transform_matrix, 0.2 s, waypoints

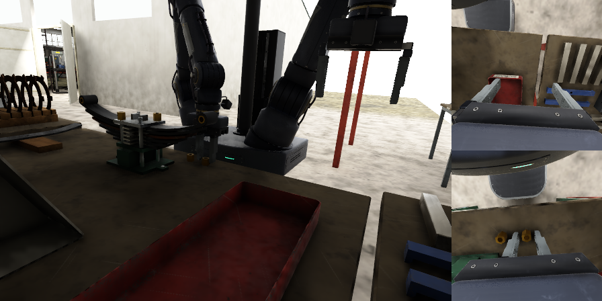R 310 59 24, 0 0 -100, -1 100 0, 32. L 376 424 233, 0 0 -100, 0 100 0, 110. Base. Camera 914 484 258, -82 -49 -28, -53 85 5
right matrix: -1.000 -0.010 -0.004 0.310 -0.010 1.000 -0.001 0.059 0.004 -0.001 -1.000 0.024; gripper: 0.032
left matrix: -1.000 0.000 -0.002 0.376 0.000 1.000 -0.002 0.424 0.002 -0.002 -1.000 0.233; gripper: 0.110
base: 0.000 0.000 0.000

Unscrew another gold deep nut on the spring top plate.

right matrix: -1.000 -0.022 -0.002 0.310 -0.022 1.000 -0.004 0.058 0.003 -0.004 -1.000 0.032
left matrix: -1.000 -0.001 -0.001 0.376 -0.001 1.000 -0.001 0.423 0.001 -0.001 -1.000 0.234
base: 0.000 0.000 -0.001
